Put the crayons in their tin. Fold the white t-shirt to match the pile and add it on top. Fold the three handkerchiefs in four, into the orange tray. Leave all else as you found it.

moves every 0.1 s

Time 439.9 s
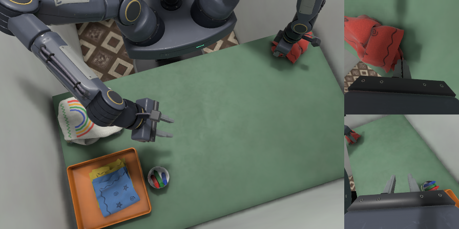C575 R500688288564576495491500400033e408629347 L610744380500600500450500414002e589610392

R502499502500500498500 L498474492500502500500
R502500502 L497470491500503500500
R502500502499501499500 L497467490500503500500
R503499502499501498500 L497467489500503500500
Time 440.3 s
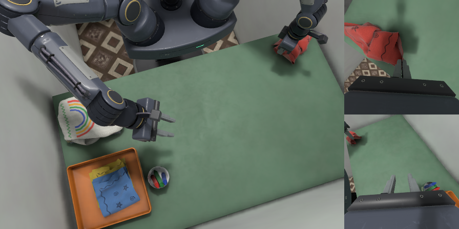C575 R501688289566575494491500400033e408629348 L608730375500600500446500416002e579603401

R503499502 L496467489500503501500
R503500502500500498500 L496467488499504501500
R504499502500501498500 L496467486499505502500
R504499502500501498500 L495469485498506502500
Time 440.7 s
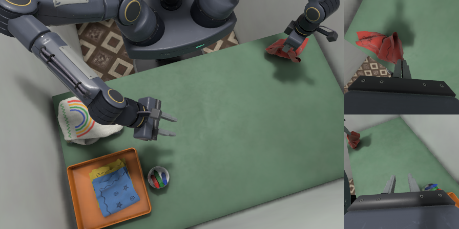C575 R502688289568573493490500401033e407630347 L607716370498600499441498420002e576600414

R505499502499500497500 L495468484498507502500
R505499503499500497500 L495469484497507503500
R505498503500500497500 L495470483497507504500
R506498503500500497500 L495469483497508504500
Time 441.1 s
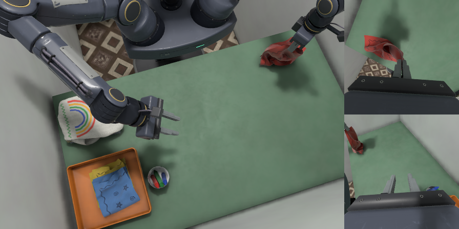C575 R504687290571570493490500401033e407631347 L605703363494600495434493426002e579600424

R505499502499501498500 L494470483497508503500
R505499503499501498500 L494470483497507503500
R505498503500500497500 L495470483497507504500
R506498502500500497500 L495469482497508504500
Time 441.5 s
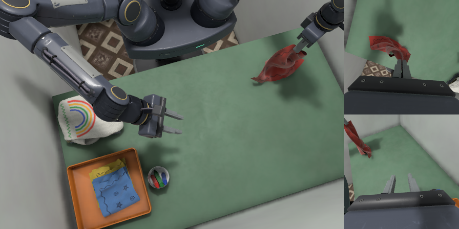C575 R507687291574567492489500401033e406632347 L603688354488599492425485435002e579601425

R506499502499500497500 L494470482497508504500
R506499503499500497500 L494469482497508503500
R505498503 L494470483497507503500e492498488
R505498503500500498500 L492471483497507504500e491498485
